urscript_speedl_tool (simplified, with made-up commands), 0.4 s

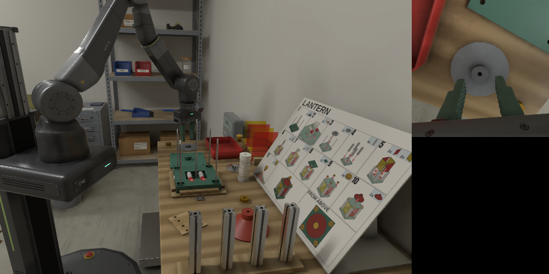R -67 362 1046, 0 100 0, -76 0 -65, 37. Base. Camera 406, 1 32 95, 100 -3 0

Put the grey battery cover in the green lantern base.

speedl(in_tool([0.003, -0.003, 0.061, -0.01, 0.00, 0.00]), a=5)
rq_move(217)
set_base([0.000, 0.000, 0.000])
